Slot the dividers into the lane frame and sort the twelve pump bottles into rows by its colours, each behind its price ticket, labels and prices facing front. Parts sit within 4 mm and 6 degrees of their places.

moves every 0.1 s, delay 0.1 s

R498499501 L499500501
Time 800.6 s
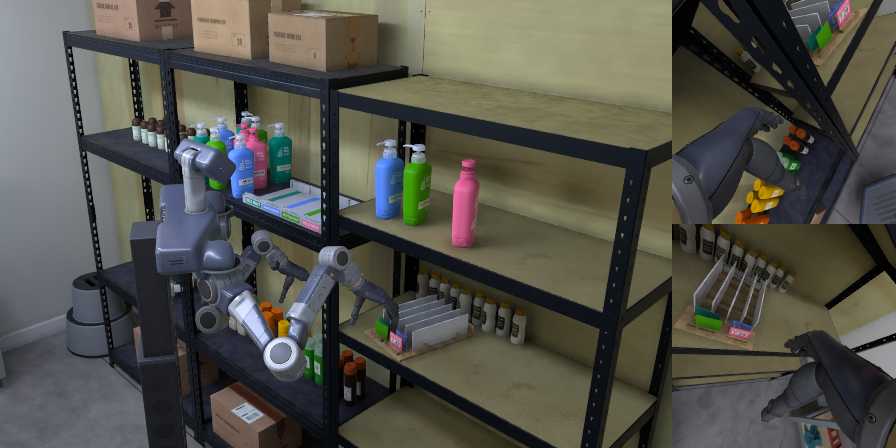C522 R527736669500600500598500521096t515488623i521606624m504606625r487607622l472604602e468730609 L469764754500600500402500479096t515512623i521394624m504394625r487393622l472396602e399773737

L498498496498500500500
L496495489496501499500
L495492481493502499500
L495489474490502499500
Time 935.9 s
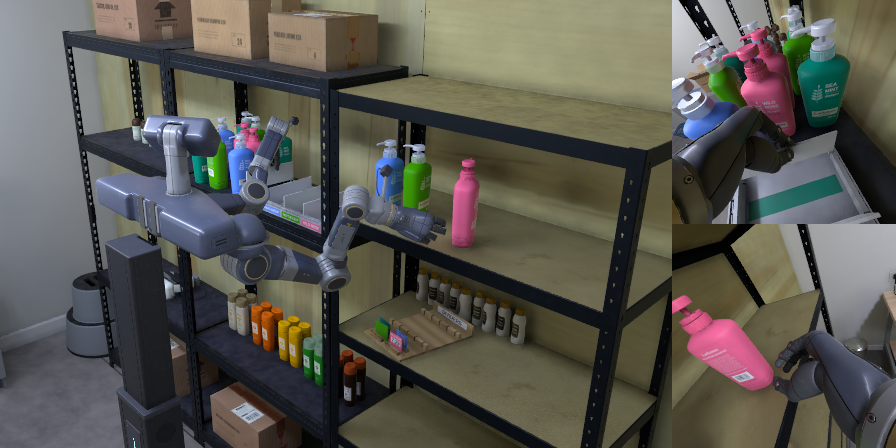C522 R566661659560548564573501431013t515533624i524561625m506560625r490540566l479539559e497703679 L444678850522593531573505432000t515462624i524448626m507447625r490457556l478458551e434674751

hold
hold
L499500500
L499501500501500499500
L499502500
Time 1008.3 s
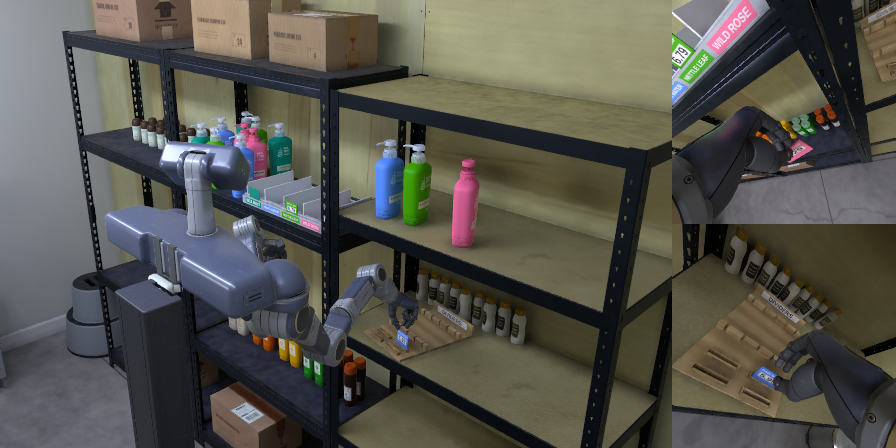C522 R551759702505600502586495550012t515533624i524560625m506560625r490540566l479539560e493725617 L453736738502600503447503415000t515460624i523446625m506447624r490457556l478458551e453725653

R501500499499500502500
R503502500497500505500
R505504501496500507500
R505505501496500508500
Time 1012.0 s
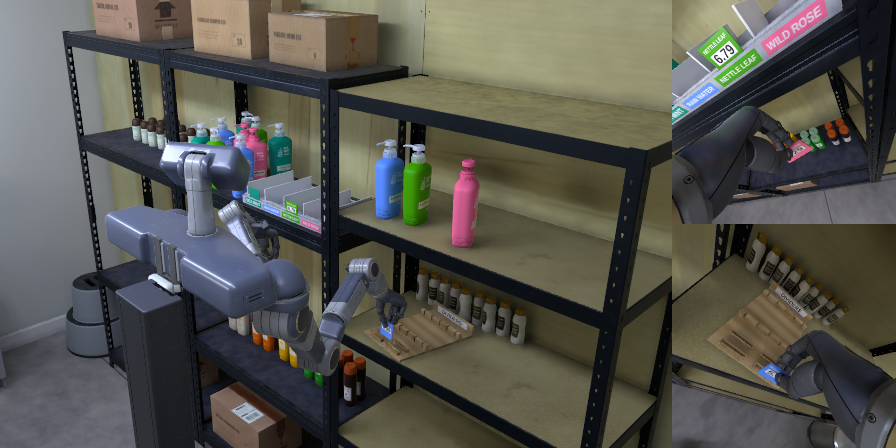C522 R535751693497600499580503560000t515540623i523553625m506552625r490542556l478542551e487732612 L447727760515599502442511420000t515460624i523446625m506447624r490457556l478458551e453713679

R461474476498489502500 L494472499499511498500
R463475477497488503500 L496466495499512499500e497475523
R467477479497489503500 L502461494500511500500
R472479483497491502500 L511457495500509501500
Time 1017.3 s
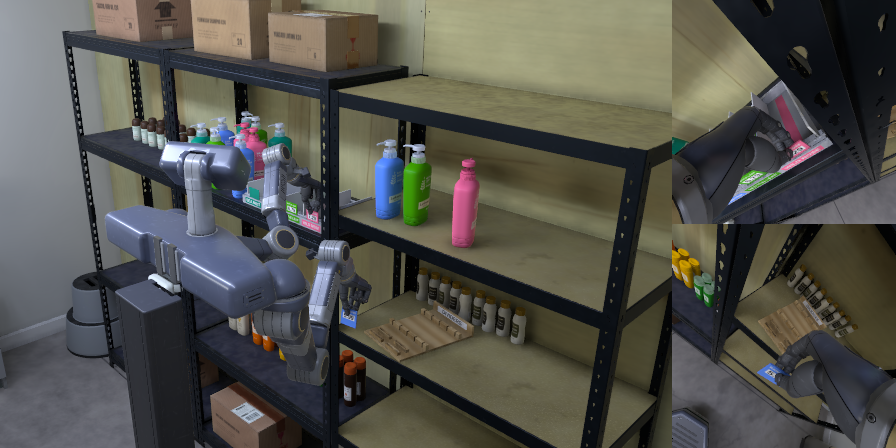C522 R510734679493599492562511578000t515539624i523553625m506552625r490543556l478542551e483735610 L482687762505600503426506432000t515460624i523447625m506447624r490457556l478458551e459686686

Lt500497499i500502499m500502499
Lt500501500i500499500m500499500
Lt500502500i500497500m500498500
Lt500503500i500496500m500496500
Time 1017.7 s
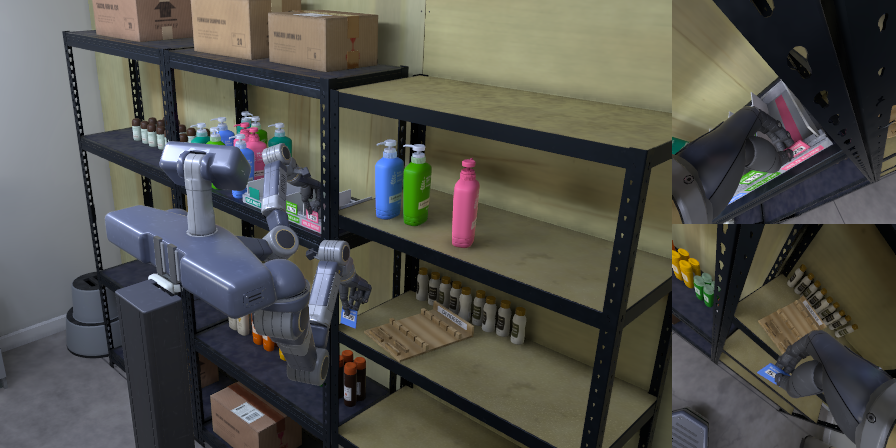C522 R510734679493599492562511578000t515539624i523553625m506552625r490543556l478542551e483735610 L482687762505600503427506432001t515462624i524446625m506446624r490457556l478458551e459686686

Lt500504500i500495500m500495500
hold
Li500497500m500497501r500500503l500501501
Lt500502500m500498501r500501504l501502505
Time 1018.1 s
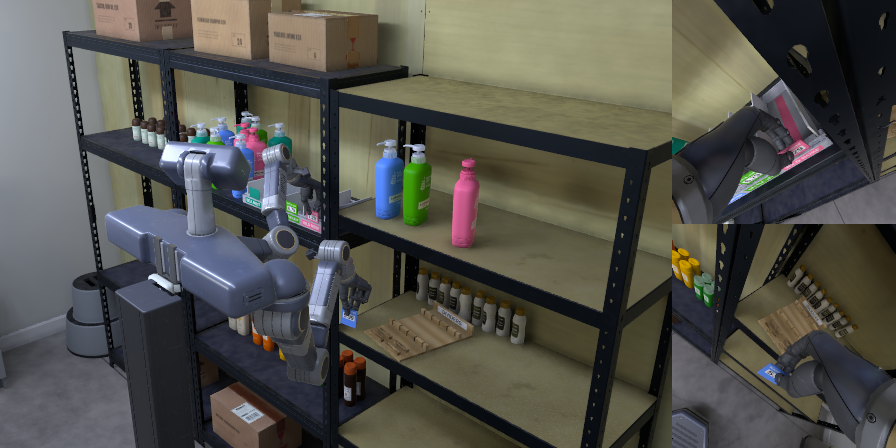C522 R510734679493599492562511578000t515539624i523553625m506552625r490543556l478542551e483735610 L482688762505600503426506432010t515466624i524441625m506441624r490457556l478458551e459686686

Lr500502507l500502504
Lr500501504l501502506
L500499498r500500503
Lr500500502l501500504
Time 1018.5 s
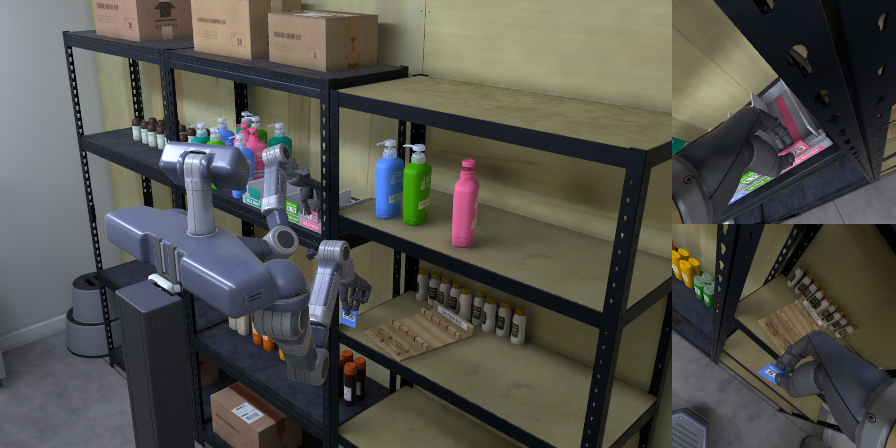C522 R510734679493599492562511578000t515539624i523553625m506552625r490543556l478542551e483735610 L482688762505600503426506432012t515467624i524440625m506440625r490458562l479461556e459686686

Ll500500502
Lr500500502
Lr500501501l500500501
Lr500501501
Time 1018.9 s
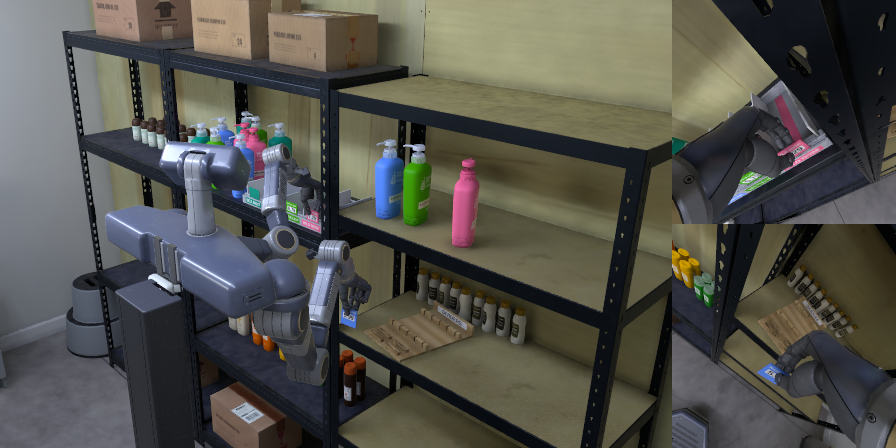C522 R510734679493599492562511578000t515539624i523553625m506552625r490543556l478542551e483735610 L482688762505600503426506432012t515467624i524440625m506440625r490458564l479461559e459686686

Lr500501501
R500500498
R501503494500497500500 L500495498
R502507489500494500500 L499489498
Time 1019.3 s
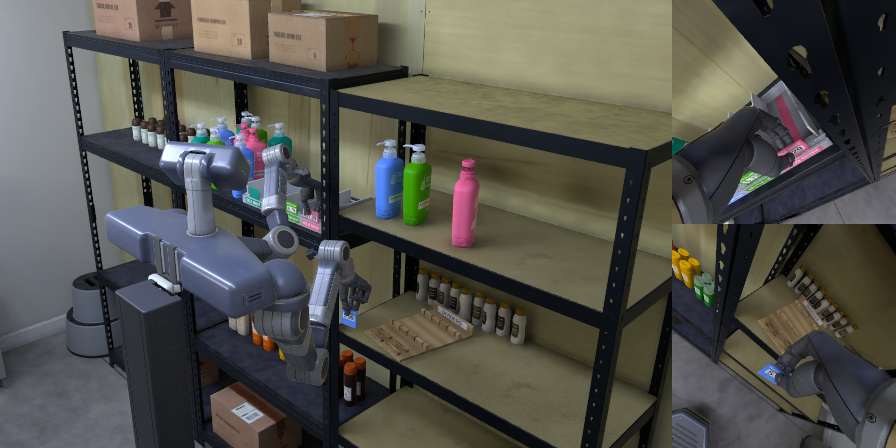C522 R510734679493599492561511578000t515539624i523553625m506552625r490543556l478542551e483735609 L482687762505600503426506432012t515467624i524440625m506440625r490460566l479461560e459686686

R503511483501492500500 L499484498
R505514478501489500500 L498481498501499499500
R506517475500487500500 L491486499501497499500e500492501
R505518474500487500500 L482494501502494500500e500499500
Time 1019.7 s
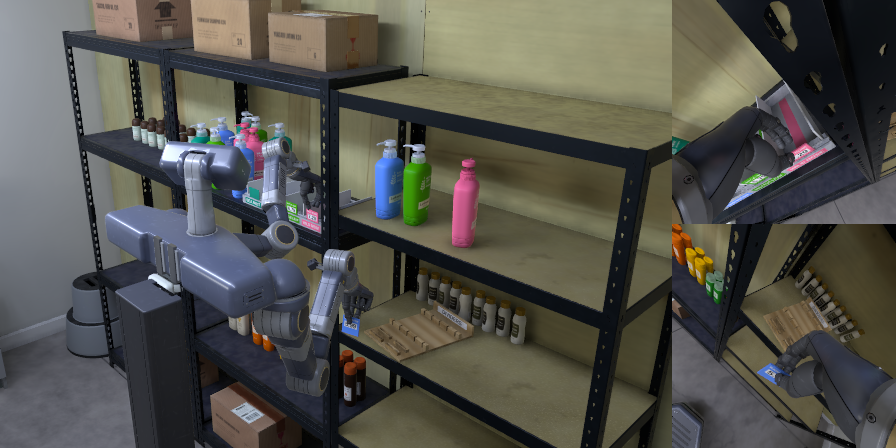C522 R512740671494599491549510587000t515539624i523553625m506552625r490543556l478542551e483741600 L481681762506600504427507432012t515467624i524440625m506440625r490460566l479461560e459682687

R505517476500488500500 L472498503502491499500
R504514480500489500500 L464500504502488499500
R503511484500492500500 L458502505502486499500
R502508488500494500500t501513495 L454502507503484500500
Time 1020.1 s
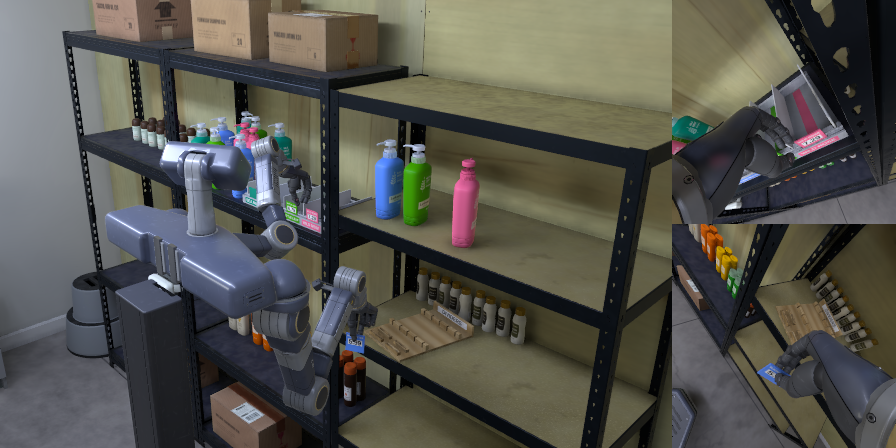C522 R514747662496599491533510594000t515539624i523553625m506552625r490543556l478542551e481745591 L468680764506600508439510421012t515467624i524440625m506440625r490460566l479461560e458685689

R501505492 L452504508502484501500
R500501497500499500500 L452505509500484501500
L453507511498484502500e488502513
L455509513497485503500e487500514
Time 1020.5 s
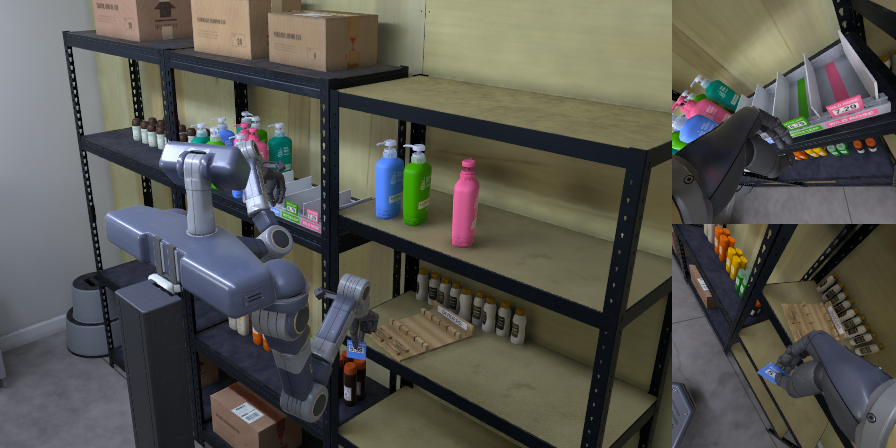C522 R515749660497599491529510595000t515539624i523553625m506552625r490543556l478542551e481745589 L446683769503599510460511409012t515467624i524440625m506440625r490460566l479461560e453689693

L458509513497486502500
L460509511498487500500
R499500498 L465507508500488499500
L470505506500490498500
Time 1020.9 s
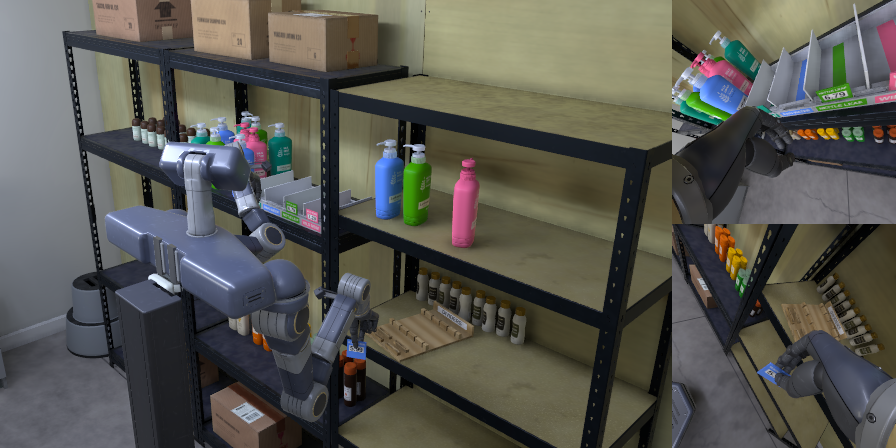C522 R515749660497599490529510595000t515539624i523553625m506552625r490543556l478542551e481745589 L428687775500600506480506402012t515467624i524440625m506440625r490460566l479461560e447690699

L477504504500492499500
L483503503500493499500
L490502501
hold
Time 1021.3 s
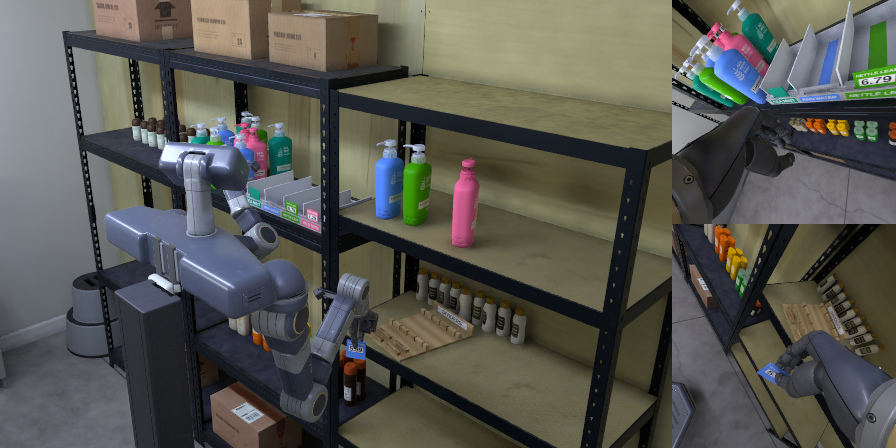C522 R515749660497599490529510595000t515539624i523553625m506552625r490543556l478542551e481745589 L418689778502600506492506400012t515467624i524440625m506440625r490460566l479461560e444690702

hold
hold
R500499498
hold
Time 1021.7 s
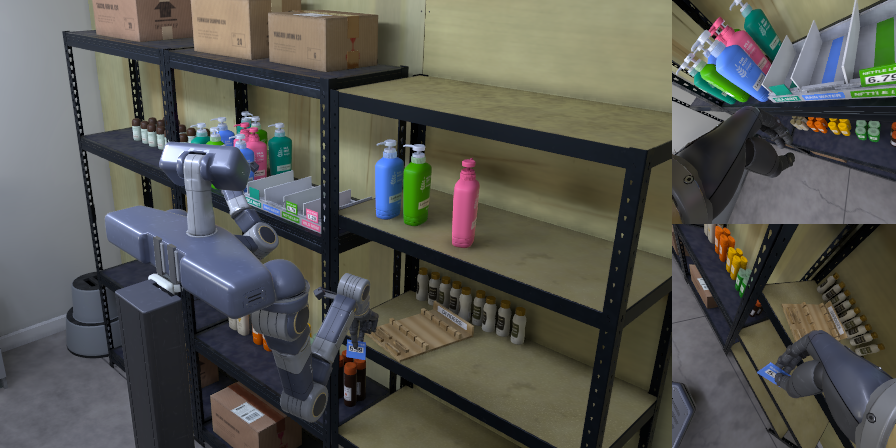C522 R515749660497599490529510595000t515539624i523553625m506552625r490543556l478542551e481745589 L418689778501600506492506401012t515467624i524440625m506440625r490460566l479461560e444691702

B500502500
B501506500
B501512500
B502519499
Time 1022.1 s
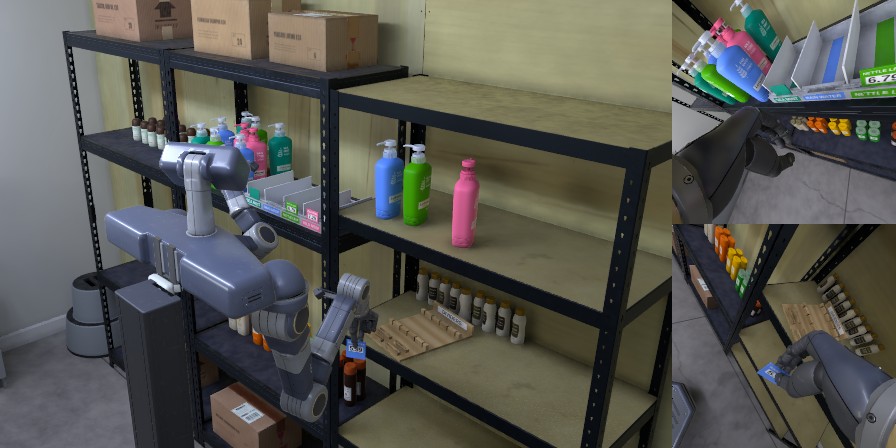C522 R514749660496599491529510595000t515539624i523553625m506552625r490543556l478542551e479745592 L418689779501600506492507401012t515467624i524440625m506440625r490460566l479461560e442691704

L497501502 B503526499
B504533500
B504538500
B504542499
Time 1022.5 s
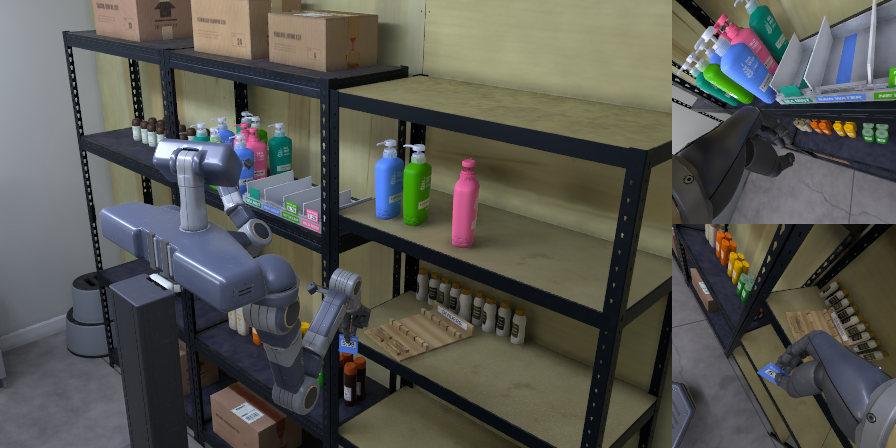C522 R507749671496599491529510595000t515539624i523553625m506552625r490543556l478542551e471745603 L410689789501600506492507401012t515467624i524440625m506440625r490460566l479461560e434691715

B505547499
B506551499
B506554499
B506556499
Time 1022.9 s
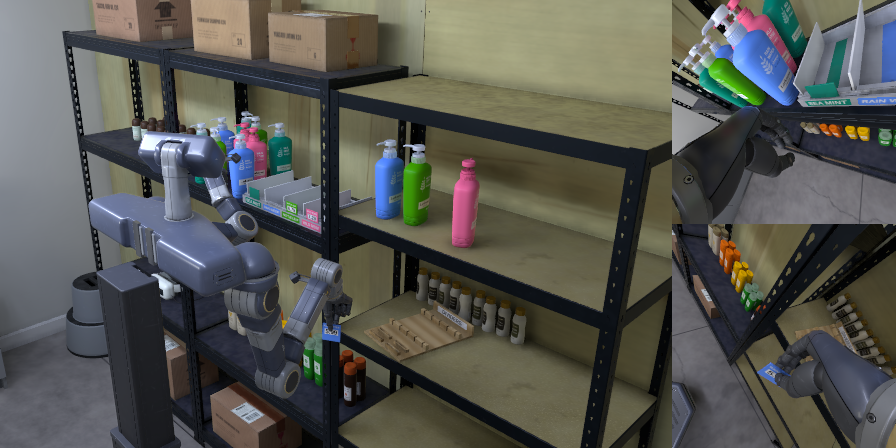C522 R494749688496599490529510595000t515539624i523553625m506552625r490543556l478542551e458745621 L398689807501600506492506401012t515467624i524440625m506440625r490460566l479461560e421691733

B506559499
B506560499
B506560499
B507560500
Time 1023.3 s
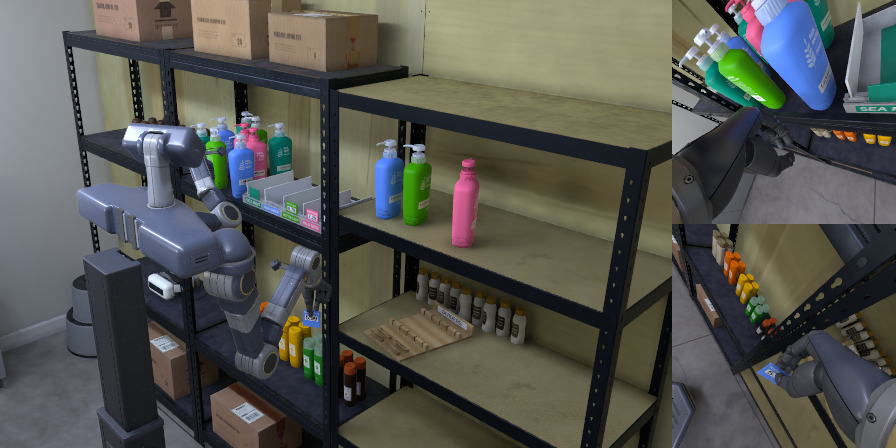C522 R478749709496599490530510595000t515539624i523553625m506552625r490543556l478542551e441745642 L382689828501600506491506401012t515467624i524440625m506440625r490460566l479461560e405691754

B507560500
B506558499
B506555498
B506552499
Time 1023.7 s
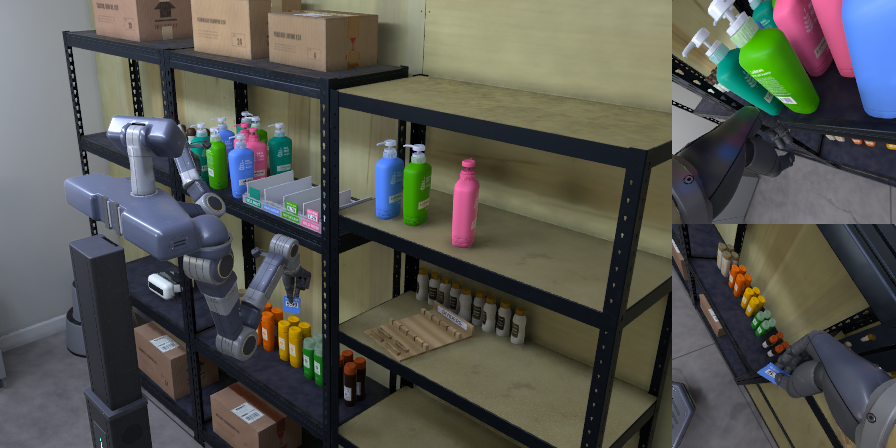C522 R462749731496599490530510595000t515539624i523553625m506552625r490543556l478542551e426745663 L367690850502600506491506401012t515467624i524440625m506440625r490460566l479461560e390691776

B505548500
B504544499
B504539499
B504534499
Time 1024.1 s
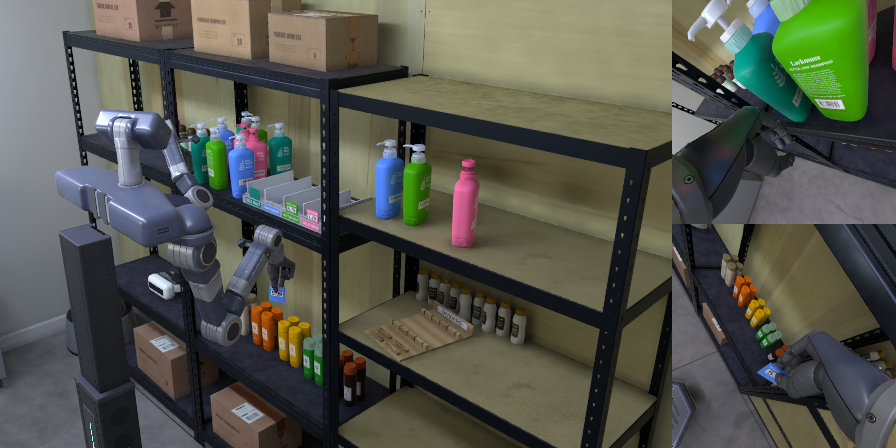C522 R450749747496599490530510595000t515539624i523553625m506552625r490543556l478542551e414745679 L355690867502600506491506401012t515467624i524440625m506440625r490460566l479461560e378691792

B503528500
B502522500
B502516500
B501509500
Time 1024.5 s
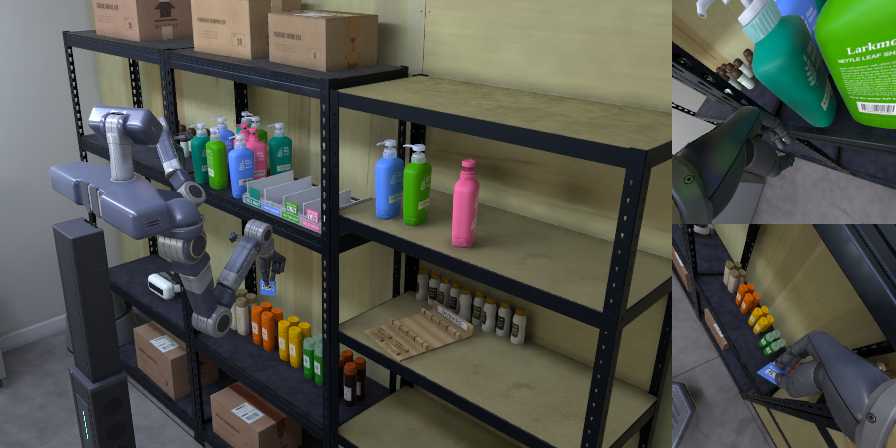C522 R443749757497599490530510595000t515539624i523553625m506552625r490543556l478542551e408745687 L348690877502600506491506401012t515467624i524440625m506440625r490460566l479461560e372691800

hold
hold
hold
hold
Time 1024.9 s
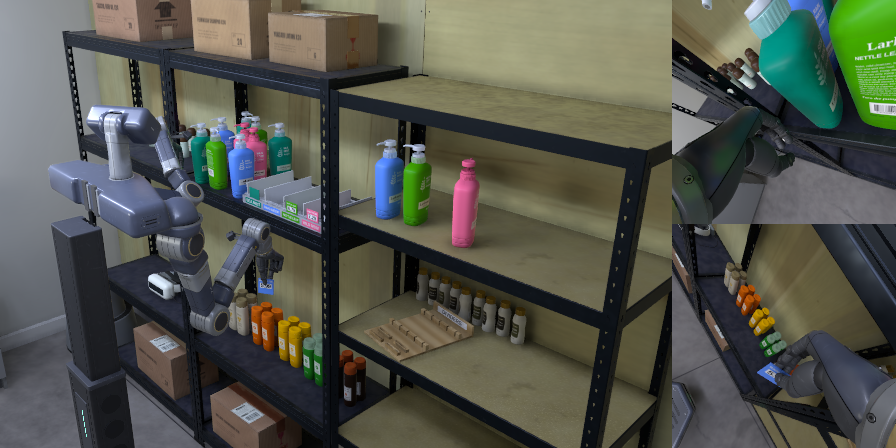C522 R442749757496599490530510595000t515539624i523553625m506552625r490543556l478542551e407745688 L347689877501600506491506401012t515467624i524440625m506440625r490460566l479461560e372691800

hold
Rm499494497
hold
hold
